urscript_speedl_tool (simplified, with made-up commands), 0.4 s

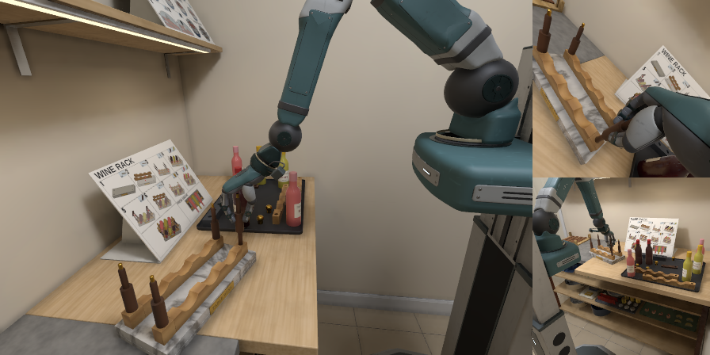R -83 319 602, -3 100 0, -99 -3 13, 14, tips 15 33 124, 21 62 125, 3 62 125. Base. Camera 462, -1 34 94, 100 4 0

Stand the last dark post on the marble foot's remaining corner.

speedl(in_tool([0.000, -0.001, 0.023, 0.01, 0.00, 0.00]), a=5)
rq_move(255)
set_thumb([0.000, 0.000, 0.000])
set_index([0.000, 0.000, 0.000])
set_middle([0.000, 0.000, 0.000])
set_base([0.000, 0.000, 0.000])
